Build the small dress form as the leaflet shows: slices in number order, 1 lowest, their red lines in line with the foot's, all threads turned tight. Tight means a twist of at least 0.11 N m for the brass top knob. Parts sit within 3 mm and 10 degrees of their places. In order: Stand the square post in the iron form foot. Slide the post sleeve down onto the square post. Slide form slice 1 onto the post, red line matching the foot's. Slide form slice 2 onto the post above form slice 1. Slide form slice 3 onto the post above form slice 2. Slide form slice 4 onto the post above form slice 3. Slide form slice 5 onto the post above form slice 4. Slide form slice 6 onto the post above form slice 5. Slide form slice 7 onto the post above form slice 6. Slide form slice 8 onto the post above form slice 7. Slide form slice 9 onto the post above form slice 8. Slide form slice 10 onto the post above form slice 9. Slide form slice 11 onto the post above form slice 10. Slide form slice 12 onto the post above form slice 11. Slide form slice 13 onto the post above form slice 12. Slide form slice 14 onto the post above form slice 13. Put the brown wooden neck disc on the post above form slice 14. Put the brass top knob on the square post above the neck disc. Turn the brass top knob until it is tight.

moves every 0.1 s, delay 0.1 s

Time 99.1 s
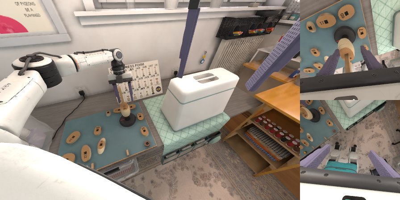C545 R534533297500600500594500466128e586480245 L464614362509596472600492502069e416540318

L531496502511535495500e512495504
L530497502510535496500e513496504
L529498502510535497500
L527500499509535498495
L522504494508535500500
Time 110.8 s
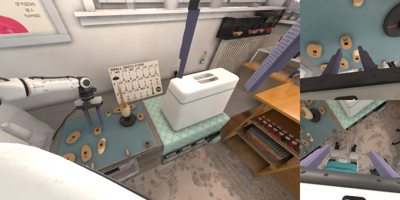C545 R534533297500600500594500466128e587480245 L414642331507593463598500520053e382544295

L497505496500501500500
hold
hold
hold
L500504500
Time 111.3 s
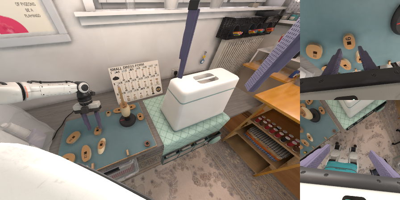C545 R534533297500600500594500466128e587480245 L413644329507593463598500518053e382544294

L500510500
L500517501
L499522501
L500519501
L500512500500500500495
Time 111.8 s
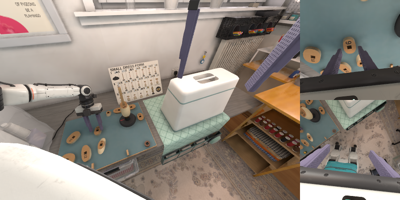C545 R534533297500600500594500466128e587480245 L413652329507593463598500518053e385548297

L500506500
hold
hold
L500499500500500500495
hold
